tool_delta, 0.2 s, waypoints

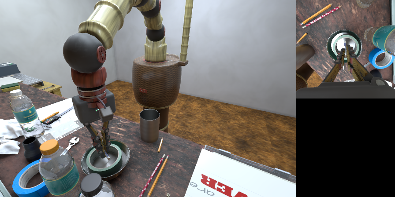R -137 338 320, -1 100 0, -78 -1 -62, 6. Camera 1321, 0 47 88, 100 0 0

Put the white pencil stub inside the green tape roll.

R500500500500501500494
